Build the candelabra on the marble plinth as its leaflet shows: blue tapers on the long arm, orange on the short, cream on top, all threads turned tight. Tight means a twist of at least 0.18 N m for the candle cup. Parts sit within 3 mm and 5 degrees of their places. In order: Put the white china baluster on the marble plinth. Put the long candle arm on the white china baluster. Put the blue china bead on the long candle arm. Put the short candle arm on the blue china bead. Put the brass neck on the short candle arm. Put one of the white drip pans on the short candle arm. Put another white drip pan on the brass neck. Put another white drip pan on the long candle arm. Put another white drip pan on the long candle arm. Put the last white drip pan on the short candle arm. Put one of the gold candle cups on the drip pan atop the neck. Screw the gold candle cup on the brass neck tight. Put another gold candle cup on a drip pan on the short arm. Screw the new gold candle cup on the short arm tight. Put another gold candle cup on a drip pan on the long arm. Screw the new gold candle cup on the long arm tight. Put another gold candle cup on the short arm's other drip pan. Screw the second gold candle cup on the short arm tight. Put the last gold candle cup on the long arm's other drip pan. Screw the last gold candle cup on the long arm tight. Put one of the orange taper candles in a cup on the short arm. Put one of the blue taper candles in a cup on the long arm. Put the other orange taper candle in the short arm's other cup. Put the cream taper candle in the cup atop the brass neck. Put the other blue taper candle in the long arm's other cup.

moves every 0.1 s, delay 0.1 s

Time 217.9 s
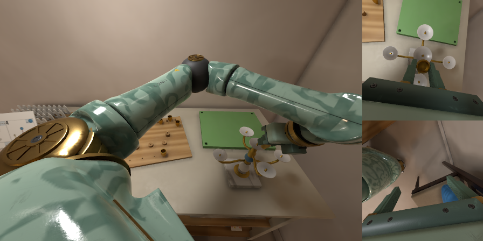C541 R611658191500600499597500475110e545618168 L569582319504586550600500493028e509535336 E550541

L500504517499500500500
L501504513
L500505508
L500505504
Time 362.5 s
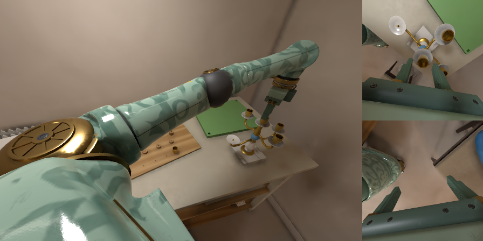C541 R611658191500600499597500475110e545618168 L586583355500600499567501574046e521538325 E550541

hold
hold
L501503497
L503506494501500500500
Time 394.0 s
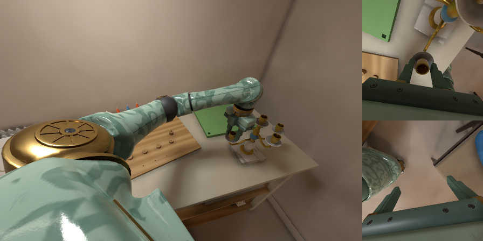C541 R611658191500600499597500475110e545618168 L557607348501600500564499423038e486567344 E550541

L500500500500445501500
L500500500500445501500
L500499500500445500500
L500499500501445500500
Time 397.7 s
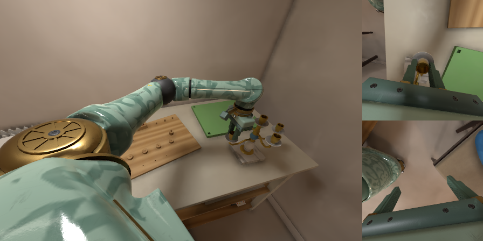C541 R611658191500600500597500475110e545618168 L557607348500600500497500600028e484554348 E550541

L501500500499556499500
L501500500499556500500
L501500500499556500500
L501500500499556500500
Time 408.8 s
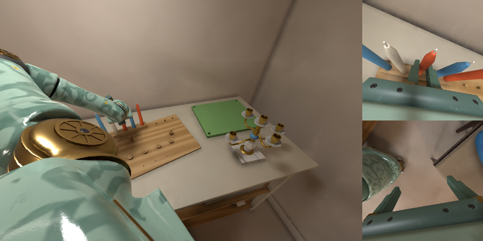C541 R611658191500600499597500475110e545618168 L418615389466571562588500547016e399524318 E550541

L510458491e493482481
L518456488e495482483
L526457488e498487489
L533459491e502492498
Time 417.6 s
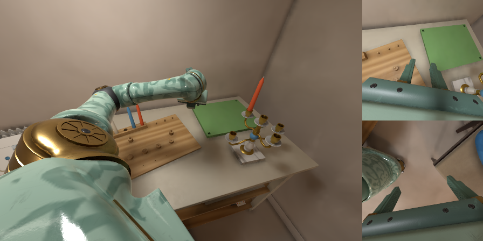C541 R611658191500600500597500475110e545618168 L509586379510575566599500485035e432558344 E550541

L449517506493492501500
L448517506494491501500
L448516506495490501500
L448516505496490500500
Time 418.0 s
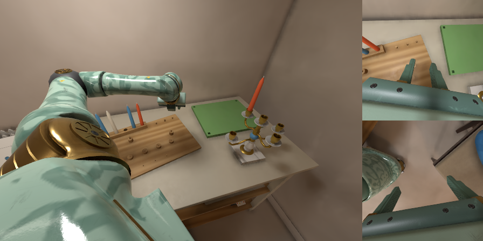C541 R611658191500600500597500475110e545618168 L486594382501580560600500498035e415539337 E550541

L448516505498490500500
L448515504501490500500
L448515504503491501500
L448514504505491501500
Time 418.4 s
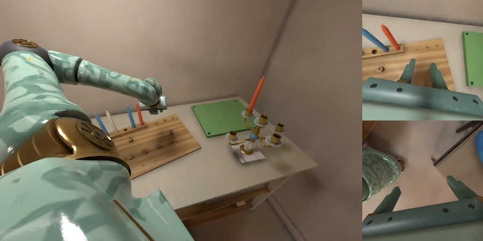C541 R611658191500600500597500475110e545618168 L464601384493580560599500512035e409522329 E550541

L448513504506492501500
L450512503506493501500
L454511502505493502500e493494490
L461510502505494502500
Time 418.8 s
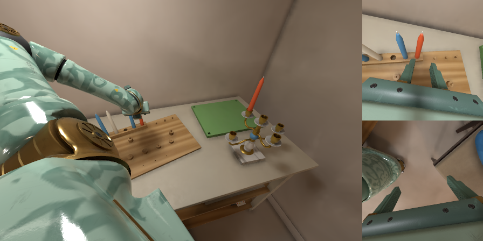C541 R611658191500600500597500475110e545618168 L442607385484574565597500523035e406516323 E550541

L469508502504496501500
L476507501503497501500
L485504501
L494501501
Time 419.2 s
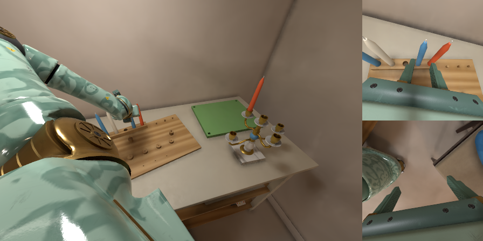C541 R611658191500600500597500475110e545618168 L432610386481571568596500528035e405515322 E550541

hold
hold
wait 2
L498506505
L497513511
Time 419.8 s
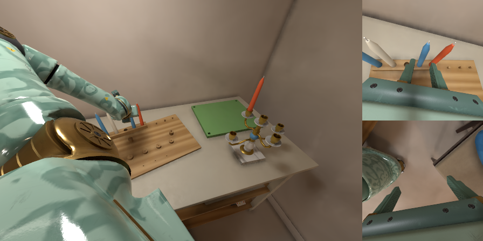C541 R611658191500600499597500475110e545618168 L431610386480571568596500528035e405516322 E550541

L496518516
L496518517
L496515514
L497511510
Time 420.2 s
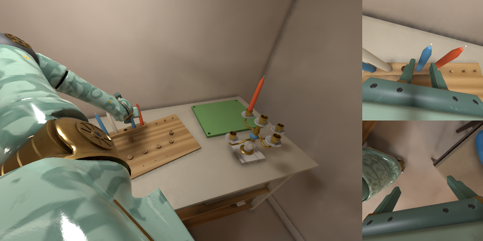C541 R611658191500600499597500475110e545618168 L430618393480571568596500528035e407523327 E550541

L498505505
L499501502
hold
hold
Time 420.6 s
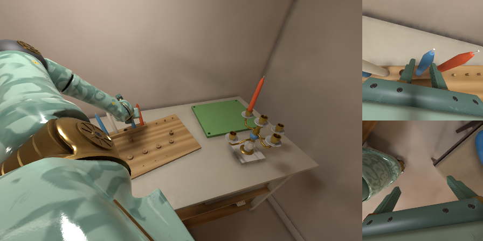C541 R611658191500600499597500475110e545618168 L429620395480571568596500528035e407524328 E550541

L500500499500500500476
hold
hold
L500499500
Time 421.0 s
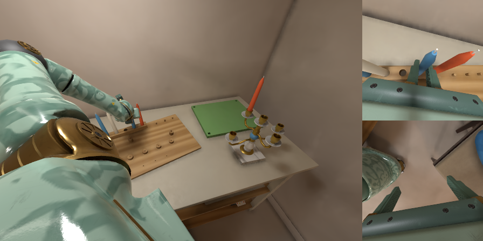C541 R611658191500600499597500475110e545618168 L429620395480571568596500528017e407524328 E550541

L500497500
L500488500
L501477499
L505467495
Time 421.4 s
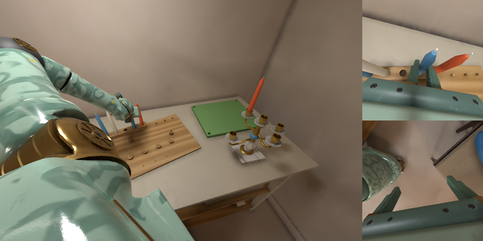C541 R611658191500600499597500475110e545618168 L429615395480571568596500528017e406521326 E550541

L511462490
L523465486e497483488
L536470482
L545475481499501500500
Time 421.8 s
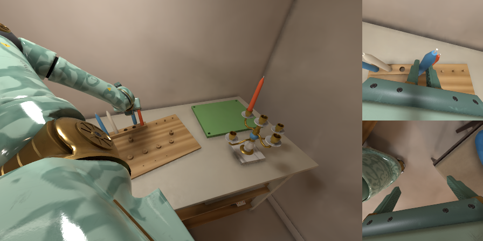C541 R611658191500600499597500475110e545618168 L437602390480571568596500528017e406513322 E550541

L548479481497502499500
L550482480494506498500
L552484480490509498500
L552486479488511498500e506514513
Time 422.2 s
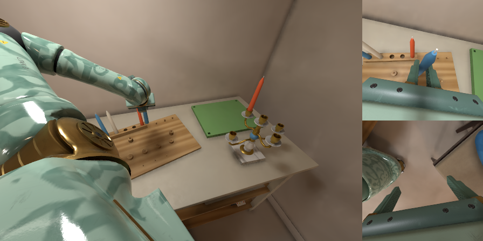C541 R611658191500600499597500475110e545618168 L457593382485575564598500522017e407513324 E550541

L552487479487512498500e506521516
L553486479487513498500e509528520
L552487479487513498500e515542525
L544490482489512499500
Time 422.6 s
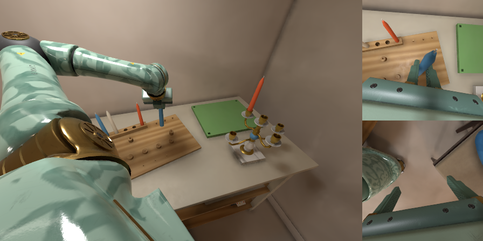C541 R611658191500600499597500475110e545618168 L482586372499587549600501502017e412527334 E550541

L535492485491510500500
L533493485492510500500
L538491484493511500500
L546489482493514501500
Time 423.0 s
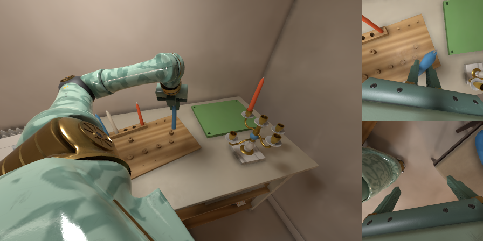C541 R611658191500600499597500475110e545618168 L495583366505592538599499488017e421550340 E550541

L552486480494517502500e554509520
L553486479496518501500e551494517
L552486478498518500500e546488513
L551486479501518498500e543489509
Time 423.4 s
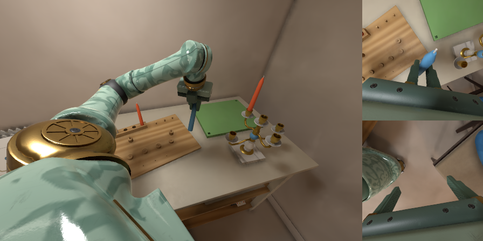C541 R611658191500600499597500475110e544618168 L517577358510595529593501464017e443556349 E550541

L552486480504517497500
L553487480506517495500
L553487481507516494500e543503498
L553487481508515492500e543506494
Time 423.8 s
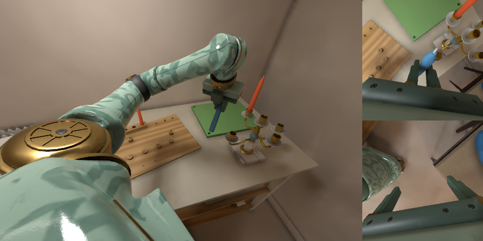C541 R611658191500600499597500475110e544618168 L542571348523592532579501439017e468553351 E550541

L554487481508515491500e543513490
L554489481508515490500
L555489482508514489500
L555489483508512489500
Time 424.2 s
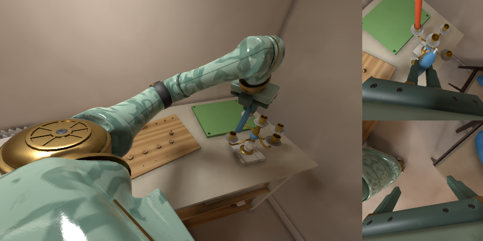C541 R611658191500600499597500475110e544618168 L566566341542584535564500423017e488559346 E550541

L555490484508511489500
L555492485507511489500
L556494487506510489500
L555499491
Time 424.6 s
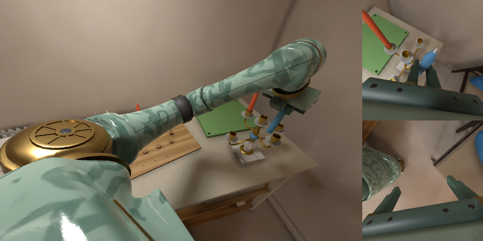C541 R611658191500600499597500475110e544618168 L590562335558573536551501414017e504565335 E550541

L554504497501502496500
L549511507
L541518517
L528522524
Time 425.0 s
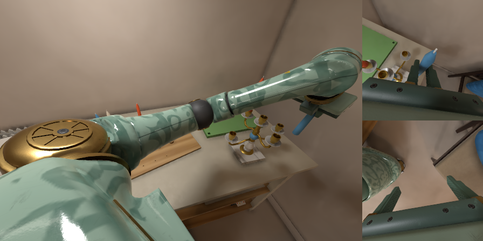C541 R611658191500600499597500475110e544618169 L610565336560572535550501413017e514562328 E550541

L516522527
L507520523
L502516518
L500509511
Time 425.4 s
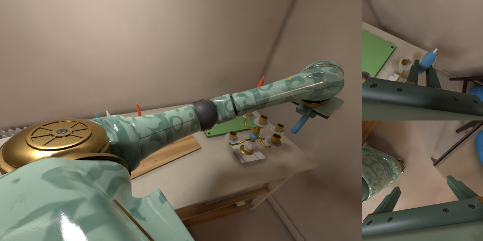C541 R611658191500600499597500475110e544618168 L616574346561571535550500413017e516562327 E550541

hold
hold
hold
L500502516
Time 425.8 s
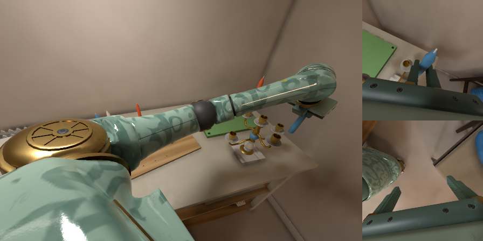C541 R611658191500600500597500475110e544618168 L616574347561571535550500413017e515562327 E550541

L501503531
L501504534
L500505527
L500504517
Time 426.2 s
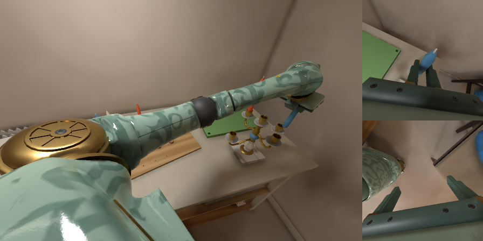C541 R611658191500600499597500475110e544618168 L617577360561571535550500413017e515559328 E550541

L500505509
L500506504
L499507501
L499506500
